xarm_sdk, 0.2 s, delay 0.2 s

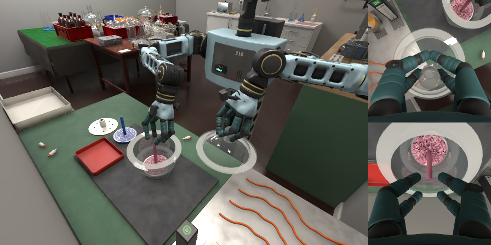R 562 1 171, 37 3 -93, -8 100 0, 26, tips 19 -21 131, 19 21 131, -19 21 131, -19 -21 131. L 458 204 250, 34 -16 -93, -44 -90 0, 0, tips 19 6 129, 19 -6 129, -19 -19 131, -19 20 131. Base. Camera 855 392 602, -60 -53 -60, -68 73 3
right.set_servo_cartesian([561.7, 1.1, 170.6, -180.0, 21.9, -175.1])
right.set_gripper_position(201)
right.move_thumb(18.6, -21.3, 131.3)
right.move_index(18.6, 21.3, 131.1)
right.move_middle(-18.6, 21.0, 130.8)
right.move_ring(-18.6, -20.9, 131.1)
left.set_servo_cartesian([457.5, 204.0, 249.8, -179.9, -22.1, -26.3])
left.set_gripper_position(0)
left.move_thumb(18.6, 6.4, 129.0)
left.move_index(18.6, -5.6, 128.7)
left.move_middle(-18.6, -19.5, 131.1)
left.move_ring(-18.6, 19.6, 131.0)
base.move(0.0, 0.0, 0.0)

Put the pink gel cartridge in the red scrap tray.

right.set_servo_cartesian([577.0, 1.6, 142.0, -180.0, 21.9, -175.1])
right.set_gripper_position(191)
right.move_thumb(18.6, -18.4, 131.4)
right.move_index(18.6, 19.0, 131.1)
right.move_middle(-18.6, 19.2, 130.8)
right.move_ring(-18.6, -18.6, 131.1)
left.set_servo_cartesian([456.9, 204.0, 251.6, -179.9, -21.9, -26.3])
left.set_gripper_position(1)
left.move_thumb(18.6, 7.2, 129.4)
left.move_index(18.6, -7.2, 129.0)
left.move_middle(-18.6, -15.0, 129.2)
left.move_ring(-18.6, 15.2, 129.1)
base.move(0.0, -0.1, 0.0)
